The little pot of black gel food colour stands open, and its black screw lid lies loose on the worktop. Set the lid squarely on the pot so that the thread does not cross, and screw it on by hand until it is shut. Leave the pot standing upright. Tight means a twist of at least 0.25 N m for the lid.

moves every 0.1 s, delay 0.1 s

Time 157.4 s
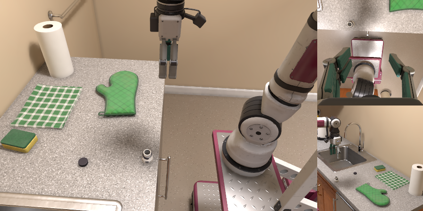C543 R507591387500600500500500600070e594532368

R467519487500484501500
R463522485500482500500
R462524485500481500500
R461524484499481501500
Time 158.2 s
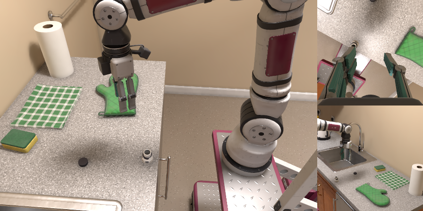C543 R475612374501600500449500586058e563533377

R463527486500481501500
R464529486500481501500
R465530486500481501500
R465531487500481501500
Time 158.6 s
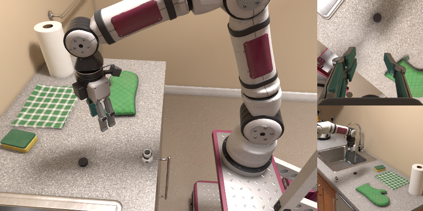C543 R459625367501600500427501568058e545538380

R467532488499482501500
R468534488499481501500
R473533490500482501500
R477533491500484501500
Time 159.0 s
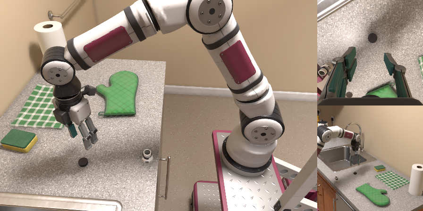C543 R444640361501600500411501545058e527547381

R482528493500487502500
R487523496500489501500
R492517497500492501500
R496512499500494501500
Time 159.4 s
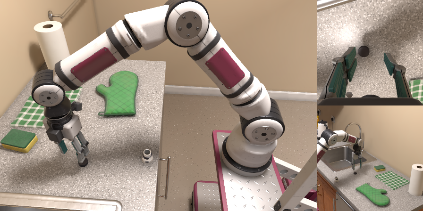C543 R437653358501600500404501527058e516556381

R498505500
R500501500
R501499500
hold
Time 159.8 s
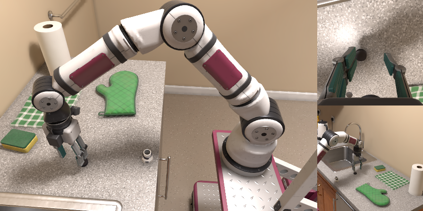C543 R436656357500600500403500524058e514558381

hold
hold
hold
R502496501
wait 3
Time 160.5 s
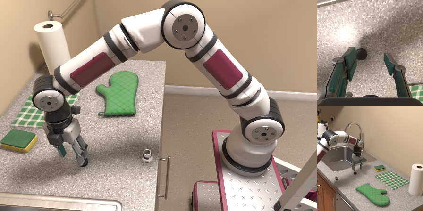C543 R436655357500600500403500524058e514558381

R508499501500500500496
R514500502
R515505502
R512511502
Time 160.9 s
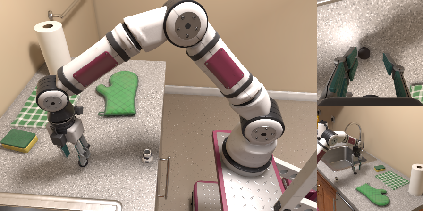C543 R439655358500600500403500524054e516556381

R507512501
R504510500500500500494
R502507500
R501504500
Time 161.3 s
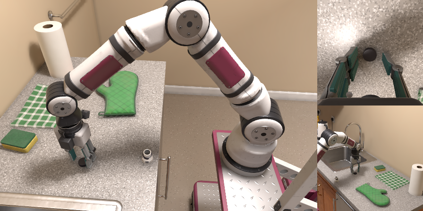C543 R442661358500600500403500524048e516556382

hold
R501499500
R501499500500500500460
R501499500500500500460
